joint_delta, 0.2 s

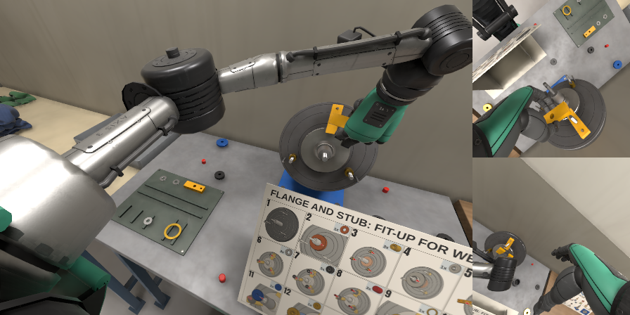R joints 125 36 -72 82 -95 105 -135, 474 -152 594, 0 0 -100, 100 0 0, 96, tips 15 -12 123, 21 106 124, 4 106 125, -13 107 122, -28 104 102. L joints 96 6 -81 74 69 -102 -117, 561 -19 328, 84 10 -53, 54 -16 83, 20, tips 16 -31 123, 24 -67 125, 6 -66 125, -10 -43 55, -22 -42 51. Torso joints 369. Base. Head 26 39. Camera 89 37 570, 68 33 -65, 43 -90 -1

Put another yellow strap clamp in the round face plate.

R501500500501500500501500 L480459447517455509497485t503472488i497516495m499515494r500501501l500500500 B500500500
